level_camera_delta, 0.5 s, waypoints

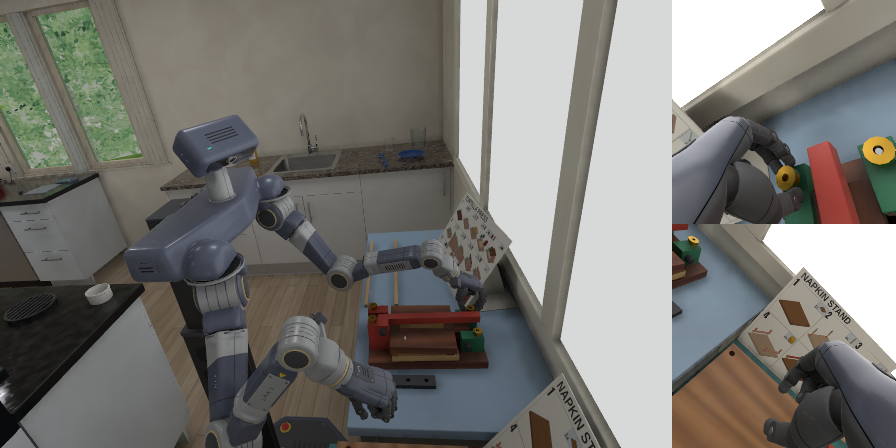R -7 645 492, 0 100 0, 100 0 4, 18, tips 15 24 125, 16 69 125, 7 44 74, -10 40 66, -22 39 59. L 313 788 931, -1 100 -1, -99 -1 -14, 22, tips 17 -30 124, 24 -67 125, 6 -67 125, -9 -40 62, -21 -39 56. Base. Camera 887, -6 43 90, 99 13 0

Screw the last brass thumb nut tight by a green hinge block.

R500500500500500500499t500499500i500500500m500500500r500500500l500500500 L501500499501448500482t500489497i499506498m501506498r499500500l501500500
